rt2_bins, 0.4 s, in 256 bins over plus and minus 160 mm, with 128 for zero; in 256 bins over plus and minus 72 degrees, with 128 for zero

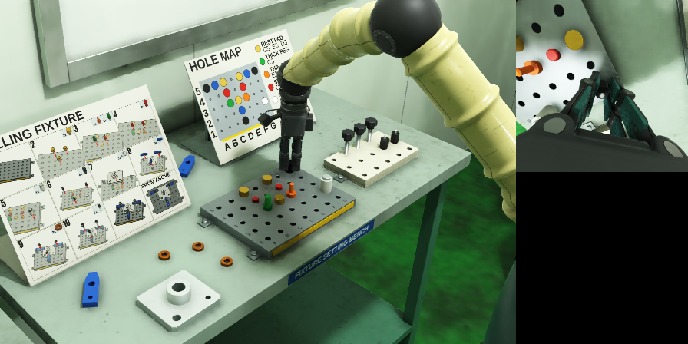R 706 -503 54, 1 0 -100, 36 -93 1, 18. Camera 290 883 913, 29 -80 -53, -93 -36 3

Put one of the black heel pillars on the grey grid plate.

0 128 128 129 128 128 128 180
